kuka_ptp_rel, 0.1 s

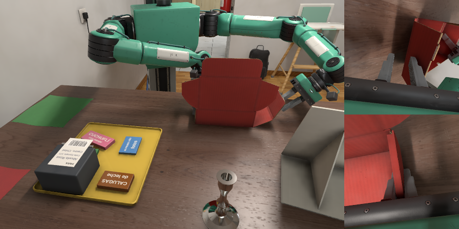R joints 95 9 -105 108 65 -91 123, 534 24 21, 46 -19 -87, -37 -93 0, 10. L joints 92 51 -101 69 139 -87 -10, 639 330 65, -26 -66 -71, -26 -66 71, 29. Torso joints 455. Base. Camera 1264 -242 504, -82 18 -54, 23 97 -2

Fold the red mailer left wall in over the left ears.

R: GRIP(7.4)
L: PTP_REL {A1 0.16, A2 0.10, A3 0.36, A4 1.72, A5 -0.25, A6 0.77, A7 0.94}
L: GRIP(47.7)
